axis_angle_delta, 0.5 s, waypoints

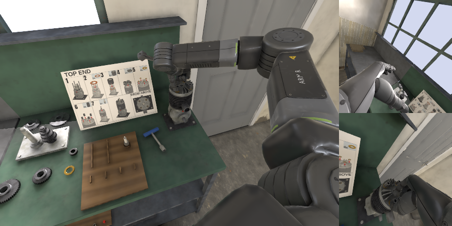R 524 -393 1059, 5 -10 -99, 50 -86 11, 13, tips 11 26 125, 15 63 125, 6 43 74, -10 41 66, -21 39 60. L 279 351 1432, 71 -55 -43, -62 -78 -3, 96, tips 15 12 123, 21 -106 124, 4 -106 125, -13 -107 122, -28 -104 102. Base. Head -34 45. Camera 55 -45 1470, 59 -39 -71, -55 -83 0

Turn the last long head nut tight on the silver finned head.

right position: -2.0 -1.2 -0.1; rotation: -0.69 -0.46 -0.55 0.2; gripper: 0.8; thumb: 0.5 0.4 -0.1; index: 0.0 0.1 0.0; middle: 0.0 0.0 -0.1; ring: 0.0 0.0 0.0; little: -0.1 0.1 -0.1
left position: 0.3 0.0 -0.1; rotation: -0.72 0.69 -0.05 0.1
base: 0.0 0.0 0.0
head: 0.8 -0.3
